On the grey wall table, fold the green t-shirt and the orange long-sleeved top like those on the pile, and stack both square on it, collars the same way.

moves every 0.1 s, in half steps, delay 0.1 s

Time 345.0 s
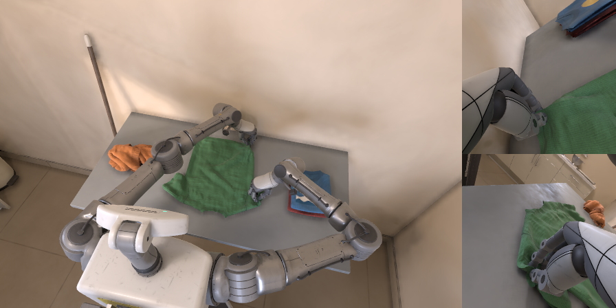C552 R533773402496600501400496495000t518548631i530557634m506560635r489556632e600711330 L523768475505600500400505495000t519449630i518436636m505443633r489445632e442708408

Rt503527486i491486493r500498500 Lt502477487
Rt503527486i492484493m500489495 Lt502477487
Rt503526486i496480491 Lt502477487
Rt503526486 Lt502477487
Rt503526487i493482492 Lt502477487
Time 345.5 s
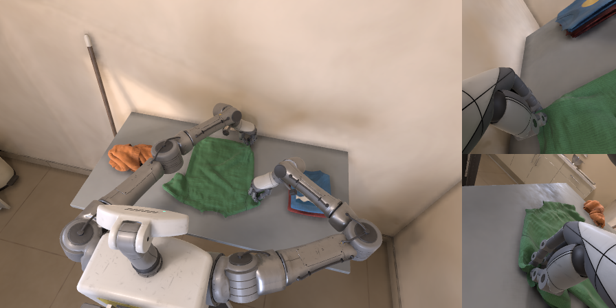C552 R533773402496600500400496495000t519549631i530557634m507559635r489554632e600711330 L523768475505600500400505495000t519449630i518436636m505443633r489445632e442708408

Rt503526486i491486493 Lt502477487
R498502496t503526486i491485493 Lt502477487
R500482498498504494500t503526486 L494490496502500502500t502477487
R500456498499508490500t503526486i493483492 L490488497t502477487e512508495
R492440500499508490500t503526486 L486484495500500502500t502477487e512508495
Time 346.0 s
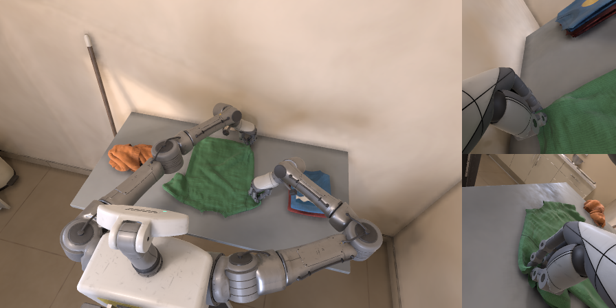C552 R533772402497600500400497496000t519549631i528558635m507560635r489554632e600710330 L523767475504600501400504495000t519449630i518436636m505443633r489445632e443708408

R482440501500506492500t503526486 L482484495t502477487e512498495
R476444503500504492500t503526486m499488495 L486482493500502500500t502477487e510490497
R474446502500504492500t503526486 L488484493t502477487
R464450502498506494500t503526486 L484484497500502502500t502477487e502490496
R454450505498506494500t503527486r500499500 L480480495500504502500t502477487e508482494
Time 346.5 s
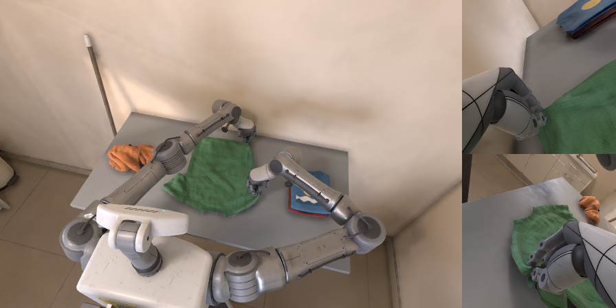C552 R530757402505600500400505502000t519549631i531557635m507560635r489554632e599703332 L522764476503600500400503496000t519449630i518436636m505443633r489445632e444707407

R448454505500506494500t503527486 L480480493500506502500t502477487e506484496
R446456505500508492500t503527486 L480480493502506502500t502477487e496490502
R440470504500508492500t503527485 L476486495502504502500t502477487e483504509
R436480506500506492500t503527485 L474490496500504502500t502477487e475508515
R431488508498506492500t503527485m499487494 L472494496500504502500t502477487e475512515
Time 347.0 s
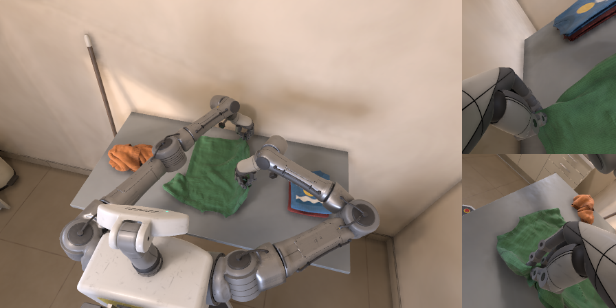C552 R517746404512599499401512508000t519550631i531557635m507560635r489553632e595698342 L518759477501600501400501501000t519449630i518436636m505443633r489445632e444704407

R431490508498508492500t503527485 L474494496500504502500t502477487
R434502506499508490500t503527485 L476498493500504502500t502477487
R438512506501508488500t503527485 L474498492500504504500t502477487
R438520506499508488500t503527485 L474502492500506504500t502477487
R438522506499510490500t503527485 L474504494500506504500t502477487
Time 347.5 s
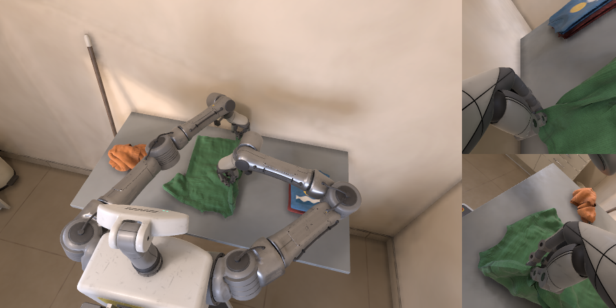C552 R500746406521598496403521515000t519550631i531557635m507560635r489553632e586699358 L513759478498600500400498505000t519449630i518436636m505443633r489445632e438706411

R444528505499508490500t503527485 L476506493502504506500t502477487
R452532505499508488500t503527485 L478508493502504506500t502477487e510498495
R454536503499508488500t503527485 L478510493502504504500t502477487e523494489
R458534504499506490500t503527485 L481508491500504504500t502477487e519494489
R472522500500504494500t503527485 Lt502477487e506500496
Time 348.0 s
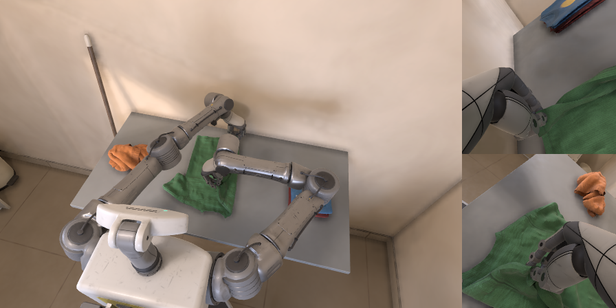C552 R487754408531595492408532522000t519550631i531557635m507560635r489553632e574702372 L508762479494600501401494509000t519449630i518436636m505443633r489445632e441705409

R488508499t503527485 Lt502477487
Rt503527485 L493498490t502477487
Rt503527485 Lt502477487
Rt503527485 Lt502477487
Rt503527485 Lt502477487
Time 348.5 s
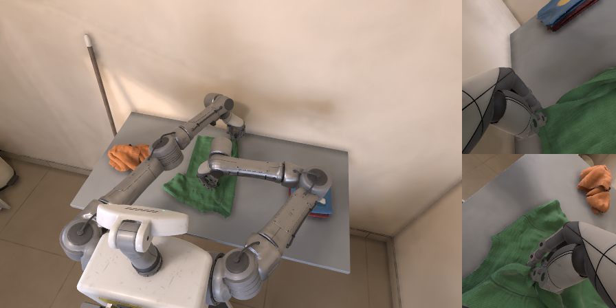C552 R484757408533594491409534523000t519550631i531557635m507560635r489553632e571704375 L507763479493600501401493510000t519449630i518436636m505443633r489445632e442704408

Rt503527485 Lt502477487
Rt503527485 Lt502477487e504500496
Rt503527485 Lt502477487
Rt503527485 L493496490t502477487
Rt503527485 Lt502477487
Rt503527485 Lt502477487
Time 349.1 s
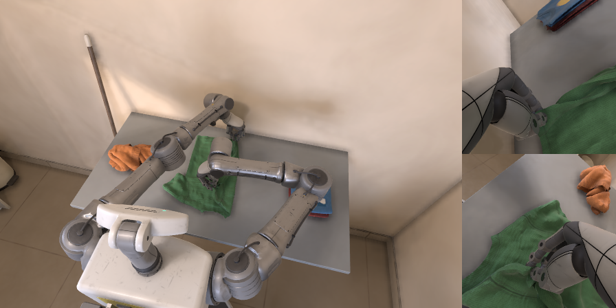C552 R484757408533594491409534523000t519550631i531557635m507560635r489553632e571704375 L507762478493600501401493510000t519449630i518436636m505443633r489445632e445702407

Rt503527485 Lt502477487
R496498500t503527485 Lt502477487
R490502499500500498500t503527485 L490498495t502477487e446534531
R482506499t503527485 L486500493t502477487
R476508501498502496500t503527485 L476504495500498498500t502477487
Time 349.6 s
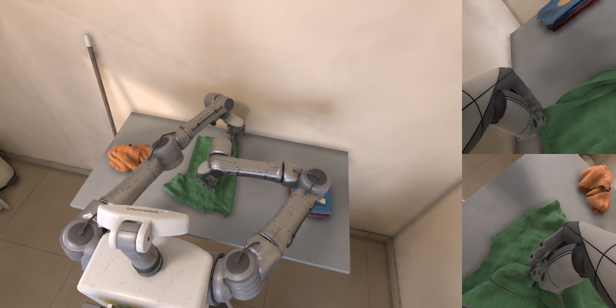C552 R483757408534594491409535523000t519550631i531557635m507560635r489553632e570704375 L506762479492600501401492510000t519449630i518436636m505443633r489445632e442704409

R474508500498502496500t503527485 L478502493500496496500t502477487
R478508497500502496500t503527485 L484500493500496496500t502477487
R480508497500502496500t503527485 L484502493t502477487
R482512499t503527485 L484504495500498498500t502477487
R482516501500502496500t503527485 L484508497500498498500t502477487
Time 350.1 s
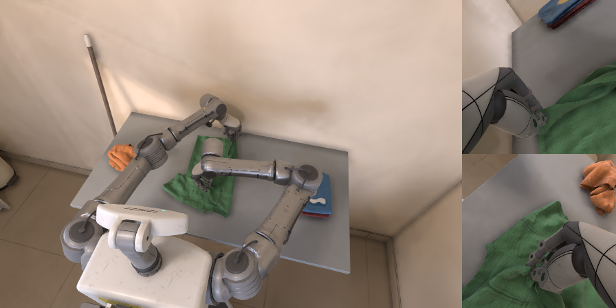C552 R478760408537592490411538524000t519550631i531557635m507560635r489553632e565705380 L502764478494600501400494507000t519449630i518436636m505443633r489445632e425713416

R484518501498504496500t503527485 L484508499t502477487
R484516499498504496500t503527485 L486510497498498498500t502477487
R484516499500502496500t503527485 L488510495t502477487
R486516499500502496500t503527485 L488508497500498498500t502477487
R490510497500502496500t503527485 L490504497t502477487
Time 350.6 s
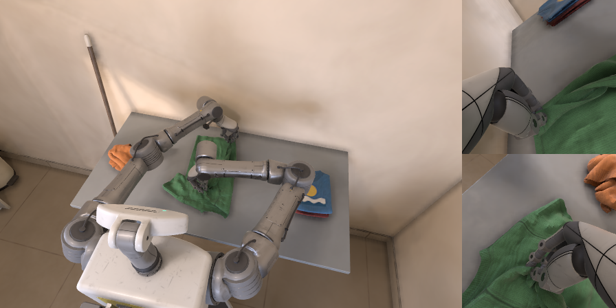C552 R474765409540591488413542526000t519550631i531557635m507560636r489553632e560708383 L500767479495600500400495506000t519449630i518436636m505443633r489445632e420717417

Rt503527485 Lt502477487
R498498498500500500500t503527485 Lt502477487
Rt503527485 Lt502477487
Rt503527485 Lt502477487
Rt503527485 Lt502477487
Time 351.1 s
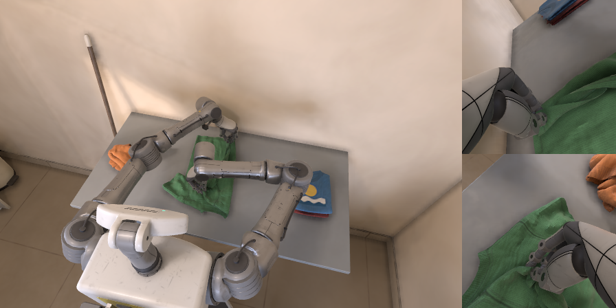C552 R473766409541590487414543527000t519550631i531557635m507560636r489553632e558708384 L499767479496600500400496505000t519449630i518436636m505443633r489445632e419718417

Rt503527485 L498496498t502477487
Rt503527485 L500496498t502477487
Rt503527485 L500498498t502477487
Rt503527485 Lt502477487
Rt503527485 Lt502477487
Rt503527485 Lt502477487
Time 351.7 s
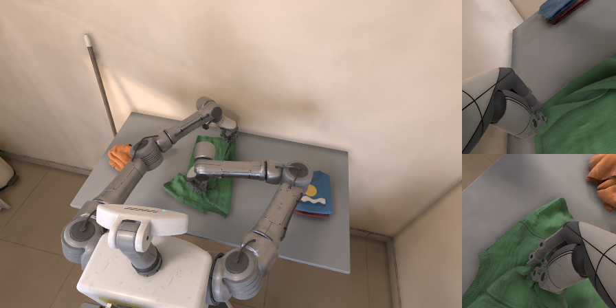C552 R473766409541590487414543527000t519550631i531557635m507560636r489553632e558708384 L499767479496600500400496505000t519449630i518436636m505443633r489445632e420717417

Rt503527485 Lt502477487
R504492498t503527485 L500492496500502492500t502477487
R514480497t503527485 L508482494499502480500t502477487
R522470495500498500500t503527485 L512476493498504470500t502477487
R524468495t503527485 L515474491496504466500t502477487
R528470496500498498500t503527485e517472489 L517478491496506466500t502476487
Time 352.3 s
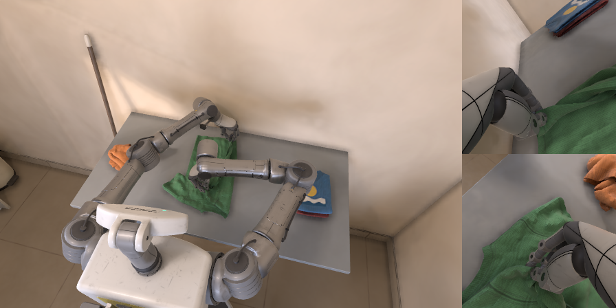C552 R477761408541591488413542526000t519550631i531557635m507560636r489553632e562705382 L503763478514599499401514508000t519449630i518436636m505443633r489445632e415721417

R532470494498498496500t503527485 L518480493498504466500t502476487
R539468492498496496500t503527485 L522482493498504466500t502476487
R539468492498496496500t503527485 L522482493496504466500t502476487
R532476494498498494500t503527485 L521490491496504468500t502476487
R518490497498500492500t503527485 L512496493496502470500t502476487
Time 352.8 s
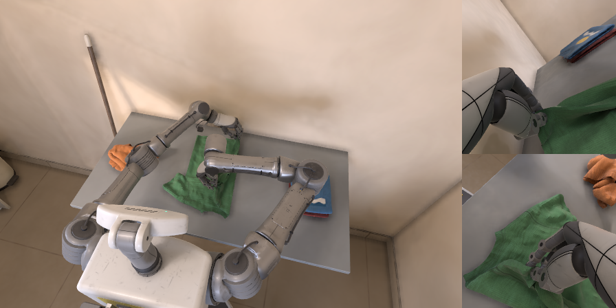C552 R486754407543589488414545523000t519550631i531557635m507560635r489553632e567699378 L509759478541591496409541510000t519449631i518436636m505443633r489445632e413726416

R508500498496500492500t503527485 L504502496496500470500t502476487
R504502498496500492500t503527485 L500502498496500470500t502476487
R496508498498500494500t503527485 L496508496497500476500t502476487
R484518499498502494500t503527485 L490512495499500486500t502476487
R476528501498502494500t503527485 L484516495498500494500t502476487
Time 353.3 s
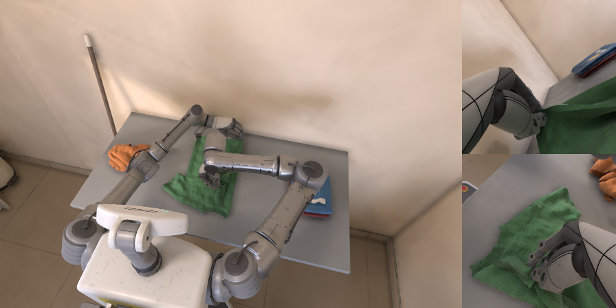C552 R488755407549586486417551522000t519550631i531557635m507560635r489553632e567697378 L511760477561579493422561509000t519449631i518436636m505443633r489445632e413734414

R472528500500502494500t503527485 L480516499500500496500t502476487
R474530500500502496500t503527485 L480516499500500496500t502476487
R478528501500504500500t503527485 L482516497t502476487e504496502
R482528501t503527485 L484516497t502476487
R484528499502502500500t503527485 L484516497t502476487
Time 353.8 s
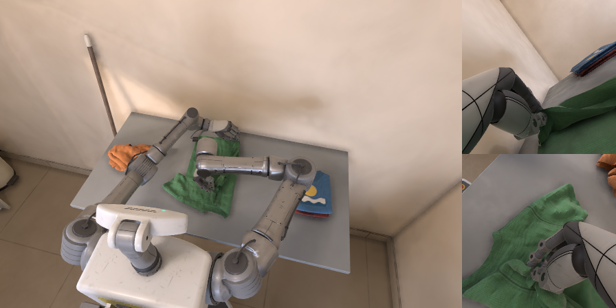C552 R482763408551584484419554524000t519550631i531557635m507560635r489553632e560702383 L507765478564577493424564509000t519449631i518436636m505443633r489445632e411738413

R488522499t503527485 L486514497t502476487
R492510498t503527485 Lt502476487
Rt503527485 Lt502476487
Rt503527485 Lt502476487
Rt503527485 Lt502476487
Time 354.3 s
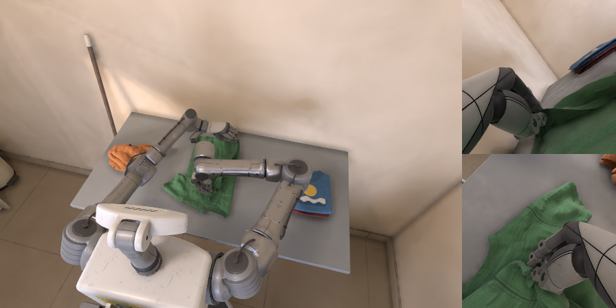C552 R480767408551584484419554525000t519550631i531557635m507560635r489553632e558705384 L506768478563577493424564509000t519449631i518436636m505443633r489445632e410739413

Rt503527485 Lt502476487
Rt503527485 Lt502476487
R500498500t503527485 Lt502476487
Rt503527485 Lt502476487
R500498498t503527485 Lt502476487
Rt503527485 Lt502476487
Rt503527485 Lt502476487
Rt503527485 Lt502476487
Rt503527485 Lt502476487
Rt503527485 Lt502476487
R498500498500500502500t502524488i491485493m499489495r500501500 Lt502476487
R492502500502500506500t500509495i493492496m500496497r500505500 Lt502476487
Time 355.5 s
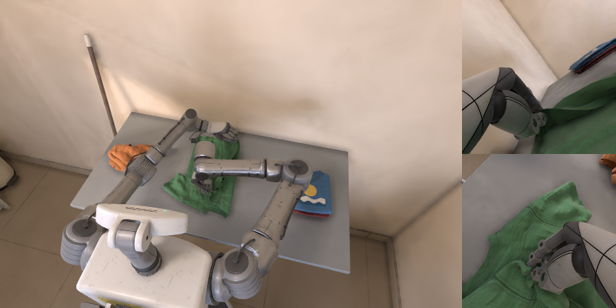C552 R480767408551585484419553525000t519550631i531557635m507560635r489553632e558705384 L506767478563577493424564509000t519449631i518436636m505443633r489445632e410738413

R486502501503500510500t498495501i495500499m500500499r500508500 Lt502476487
R480500501505500514500t497486503i497507500m500506500r500511500 Lt502476487
R472498502507500518500t498488503i497503500m500502500r500506500 Lt502476487
R466498506507500524500t498487502i498506500m500506500r500506500 Lt502476487
R465490508508500527500i499507500m500506500r500507500 Lt502476487
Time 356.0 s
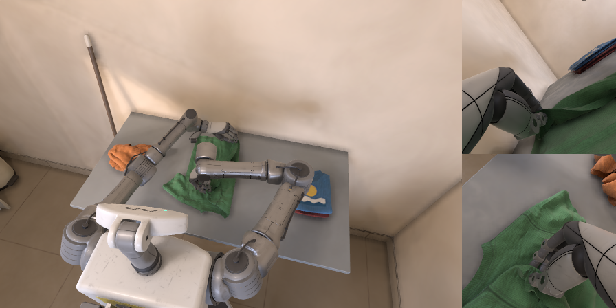C552 R476767409542590487414544527008t517539634i525563635m506564635r489563632e560708383 L506767478563577493424564509000t519449631i518436636m505443633r489445632e410738413

R469480508508498529500t499491500i500509500m500509500r500509500 Lt502476487
R483466513508496527500t500500499i501502501m500501501r500502500 Lt502476487
R503458518507494522500t500499499i501502500m500502500r500502500 Lt502476487
R519454521507494520500t500499500i500502500m500502500r500502500 Lt502476487
R523454521505492522500t499496501i500504500m500505500r500504500 Lt502476487
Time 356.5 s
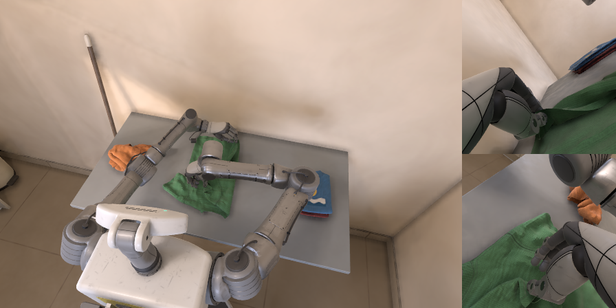C552 R469761413520598494406521526022t515532634i525570636m506569636r489570632e565712379 L506767478563577493424564509000t519449631i518436636m505443633r489445632e410738413

R534462528505494522500t500498500i500501500m500502500r500501500 Lt502476487
R552476537505494520500 Lt502476487
R564488540505496518500t500502500i500499500r500498500 Lt502476487
R568490542503496518500t501507499i499497499m500498499 Lt502476487
R568490542503496520500t500501500i500499500m500498500r500498500 Lt502476487
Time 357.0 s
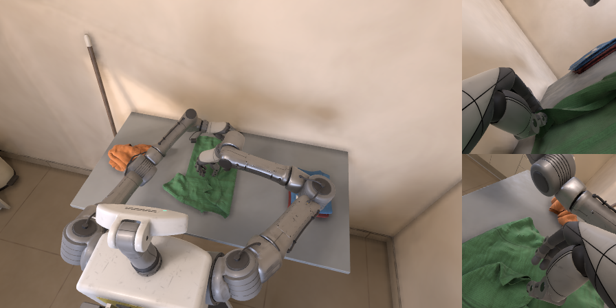C552 R480753422501600500402501521027t515529634i525572635m506573635r489572632e576712370 L506767478563577493424564509000t519449631i518436636m505443633r489445632e410738413

R568490542505496520500t500502500i500497500m500496500r500497500 Lt502476487
R568490542505496518500t500506499i500497500m500498500r500496500 Lt502476487
R568490542505494518500t500499500i500500501m500499500r500498500 Lt502476487
R565498546503496518500t500501500i500498500m500497500r500497500 Lt502476487
R561514550503496516500i500499500m500499500 Lt502476487
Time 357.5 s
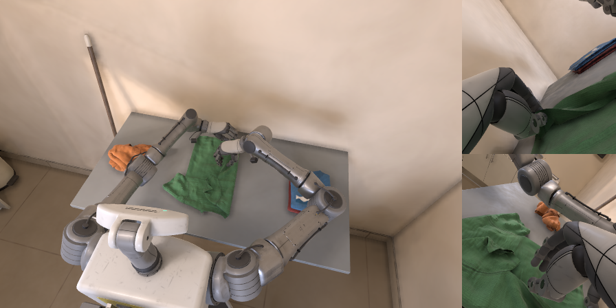C552 R499751435481598503403481516019t516534633i525569636m506569635r489568632e583718361 L506767478563577493424564509000t519449631i518436636m505443633r489445632e410739413

R559524554503496514500t501510498i499494498m500497499r500496500 Lt502476487
R559528554503498514500t500500501i500497500m500498500e481524517 Lt502476487
R559526554501498514500t500502501i500496501m500496501r500496500 Lt502476487
R559526554501498514500t500500502i501498501m500496501 Lt502476487
R546540543503498512500t501504500i500495500m500495500r500497500 Lt502476487
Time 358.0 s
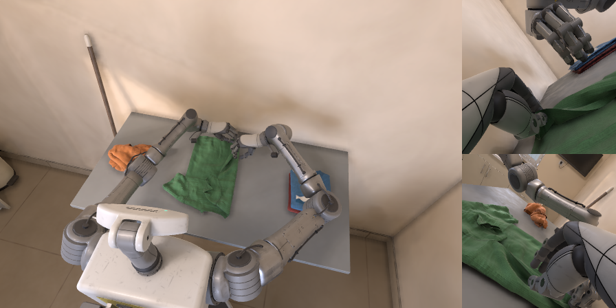C552 R515757449466594504407466513012t516536634i525564636m506565636r489563632e578724365 L506767478563577493424564509000t519449631i518436636m505443633r489445632e410739413

R527562526503498510500t501506499i500496499m500498499 Lt502476487
R510560509502500506500t501514495i499491497m500495498 Lt502476487
R502532500t500501500i500499500m500499500 Lt502476487
Rt500505498i499497499m500498499 Lt502476487
Rt500503499m500499500 Lt502476487
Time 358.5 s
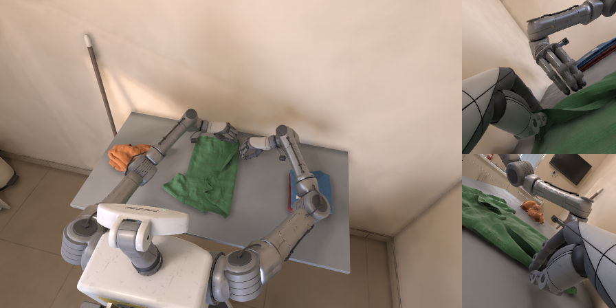C552 R521769455460591505409459512000t518545633i525558635m506560635r489561632e574731366 L506768478563577493424564509000t519449631i518436636m505443633r489445632e410739413

Rt499496502i500502501m500501501 Lt502476487
Rt499495502m500501501 Lt502476487
Lt502476487
R496496498 Lt502476487
Lt502476487
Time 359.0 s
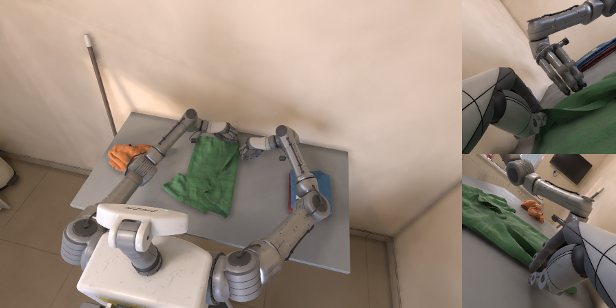C552 R520769455460592505409460512003t517541634i524560636m506560635r489561632e574731366 L506768478563577493424564509000t519449631i518436636m505443633r489445632e410739413

Lt502476487
Lt502476487
Lt502476487
R496498500 Lt502476487
R486498499 Lt502476487
R474496500 Lt502476487
R470498502 Lt502476487
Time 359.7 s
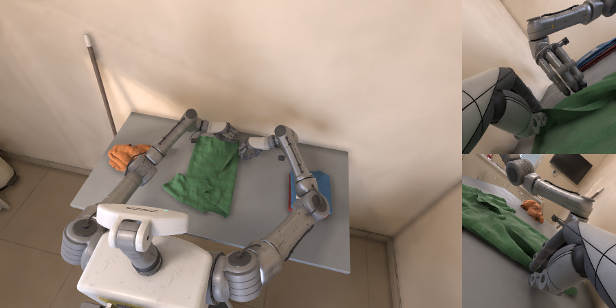C552 R519769455460592505409460512003t517541634i524560636m506560635r489561632e574731367 L506768478563577493424564509000t519449631i518436636m505443633r489445632e410739413

R470498502 Lt502476487
R470498502e487498513 Lt502476487
R470496500 Lt502476487
R470496502 Lt502476487
R468498502 Lt502476487
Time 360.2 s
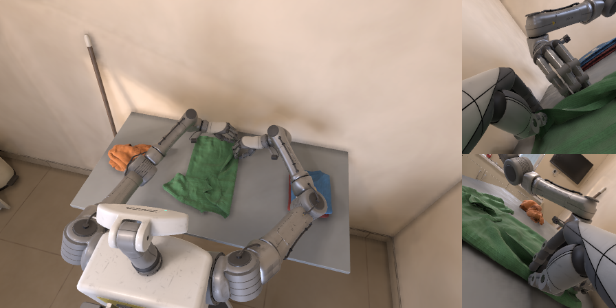C552 R511768456460592505409460512003t517541634i524560636m506560635r489561632e572731368 L506768478563577493424564509000t519449631i518436636m505443633r489445632e410739413

R466498502 Lt502476487
R464498502 Lt502476487
R464498502 Lt502476487
R466498502 Lt502476487
R466498502 Lt502476487
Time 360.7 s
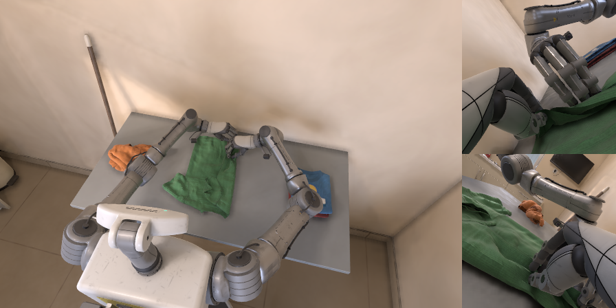C552 R502769457460592505409460512003t517541634i524560636m506560635r489561632e568732371 L506767478563577493424564509000t519449631i518436636m505443633r489445632e410739413

R464500502 Lt502476487
R462500502e481498517 Lt502476487
R466500502 Lt502476487
R478498501 Lt502476487
Lt502476487
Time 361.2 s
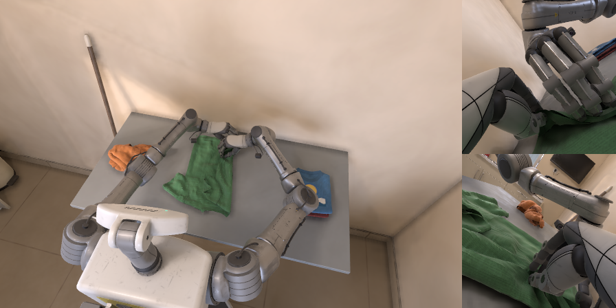C552 R494769458460592505409460512004t517540635i524560636m506560635r489561632e566732373 L506767478563577493424564509000t519449631i518436636m505443633r489445632e410739413

Lt502476487
Lt502476487
Lt502476487
Lt502476487
R498498498500500496500 Lt502476487
R498500498499500488500t500501500 Lt502476487
R496500498497500482500 Lt502476487
R496500498497500482500 Lt502476487
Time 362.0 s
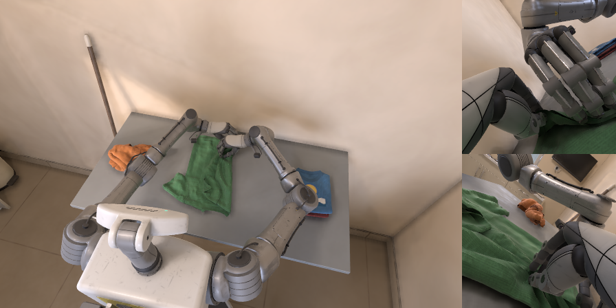C552 R494769458465594504407465512003t517541635i524560636m506560635r489561632e565730375 L506768478563577493424564509000t519449631i518436636m505443633r489445632e410739413

R502500496499500484500 Lt502476487
R514498497501500490500 Lt502476487
R520498495498500494500 Lt502476487
R522498495498500496500 Lt502476487
R522498495500500494500t500499500 Lt502476487
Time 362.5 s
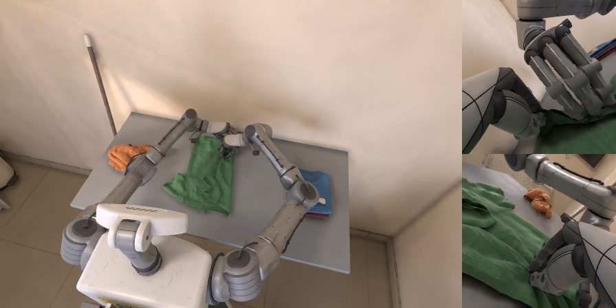C552 R497770458475597503404474513003t517541635i524560636m506560635r489561632e566727375 L506767478563577493424564509000t519449631i518436636m505443633r489445632e410739413

R522498495500500494500 Lt502476487
R520496493 Lt502476487
R520496495498500496500 Lt502476487
R516498495 Lt502476487
R506498496500500496500 Lt502476487
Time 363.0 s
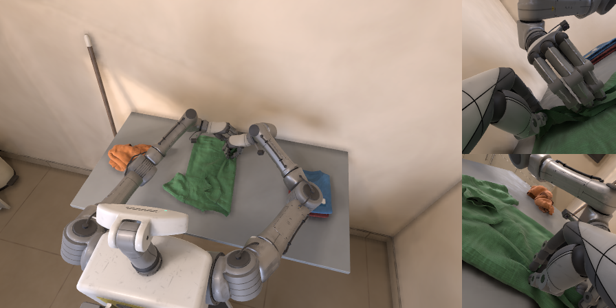C552 R503770457478598502403478513003t517541634i524560636m506560635r489561632e568726374 L506767478563577493424564509000t519449631i518436636m505443633r489445632e410739413

R500498498 Lt502476487
Lt502476487
Lt502476487
Lt502476487
Lt502476487
Lt502476487
Lt502476487
Lt502476487
Lt502476487
Lt502476487
L500494496502500508500t501482491i504520492m500504498r500498500
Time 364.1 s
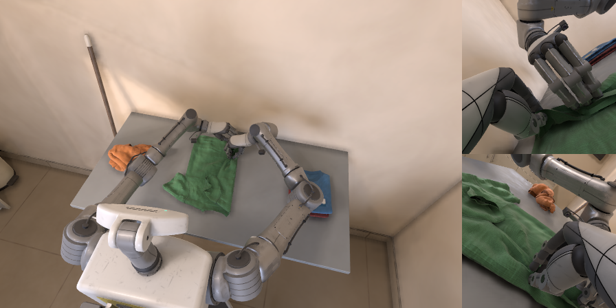C552 R504770457480598502403480513004t517541634i524560636m506560635r489561632e568725373 L506767478563577493424564509000t519449631i518436636m505443633r489445632e410739413

L504490496503500520500t499496499i505512496m501500500r500496500
L508488494504500530500t497512503i505501499m501493502r500492500
L510488493504500536500t498512504i502502500m501496502r500495500
L512492495506498538500t497517503i501499499m501493501r500494500
L512494497506496538500t499508502i501499500m501498500r500498500
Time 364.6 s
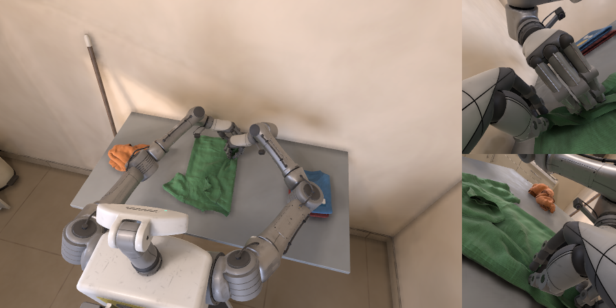C552 R504770457480598502403480513004t517541634i524560636m506560635r489561632e568725373 L507766478544590494411544511005t517459634i525438636m506438635r489438631e412733415

L506500496506496538500t499505500i500496500m500496500r500496500
L498504498504496538500t499505500i500493500m500494500r500494500
L484506501504494534500t499507499i500490500m500491500r500490500
L466504502504492530500t498510500i500489500m500489500r500490500
L450500503503492522500r500492500e479488511
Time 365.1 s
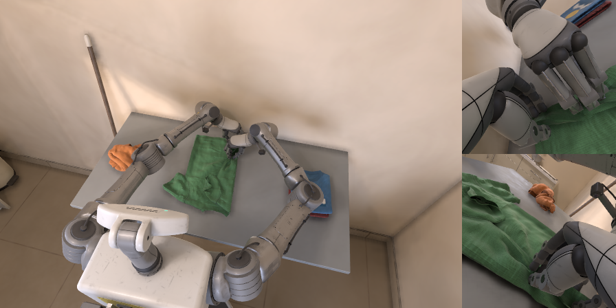C552 R504770457480598502403480513004t517541634i524560636m506560635r489561632e568725373 L506769479512599499401512508025t515470634i525429635m507429635r489428631e420722415

L442498503501496514500
L440496504500496506500
Rt500499500i500501500m500501500r500501500 L444494503500494502500
R500490498 L444478501500492498500
R500478496 L444460495500492494500
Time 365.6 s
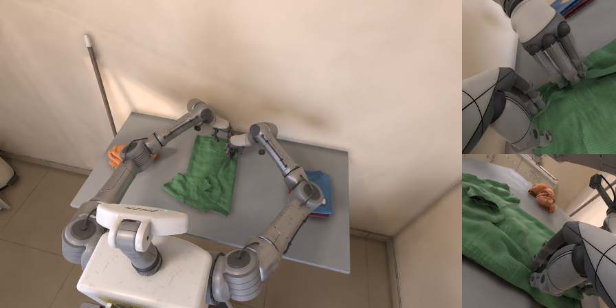C552 R504770457480598502403480513004t517540634i524561636m506561635r489561632e568725373 L491768480503600500400503502037t514476634i525423635m507423635r489422631e408723418

R500464496500502498500t500497500i500503500m500503500r500503500e502478504 L439448486498490492500
R502454496500506496500t500499500i500501500m500501500r500501500e506472502 L435444476498490492500t500499500m500501500r500501500
R502450498500510496500t499496500i500504500m500504500r500504500e508470500 L434444470500490494500
R502452498498510496500t499496500i500504500m500504500r500504500 L436448468500492496500
R502468496 L457464479498494496500
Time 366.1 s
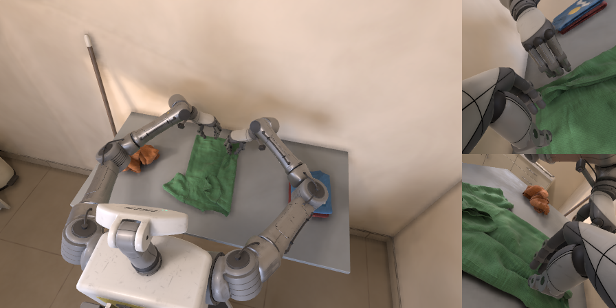C552 R505758457483598503403483518012t516536634i524565636m506565635r489565632e571718373 L474753475509600502401509492035t514475634i525423635m507424635r489423631e380725418

R500486498 L482482491
R500498498500500500500 L498498498
hold
hold
hold
